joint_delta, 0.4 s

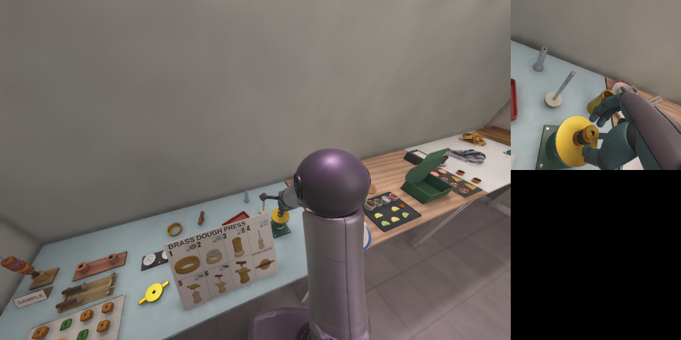R joints -21 28 -15 115 -15 1 27, 544 61 168, 0 0 -100, 100 -5 0, 37, tips 15 21 124, 24 73 125, 6 73 125, -10 41 66, -21 39 60. Torso joints 679. Base. Camera 27 159 825, 77 4 -63, 5 -100 0

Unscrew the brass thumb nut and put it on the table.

R499504499498501499501491t500504500i500495500m500494500r500500500l500500500 B500500500
